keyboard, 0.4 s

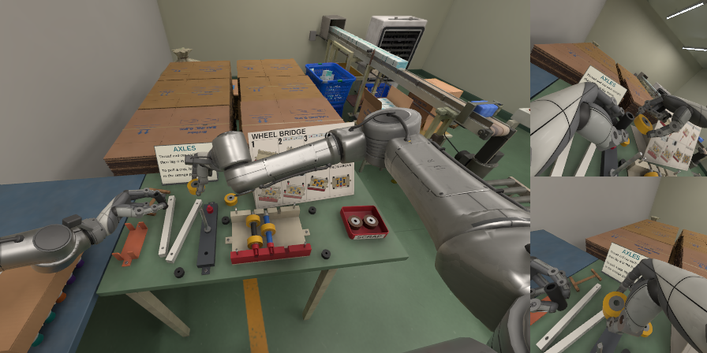R -212 468 457, -40 91 -15, -38 -1 92, 29, tips 13 18 134, 17 77 135, 7 49 68, -11 47 60. L -299 470 388, 89 30 35, 37 0 -93, 12, tips 16 -36 134, 26 -63 135, 7 -65 135, -11 -47 60. Base. Camera 663, 0 69 72, 100 0 0

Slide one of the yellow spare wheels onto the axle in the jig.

R> d44 f9 s40 e5 x16 L> x11 thumb 1 0 -1
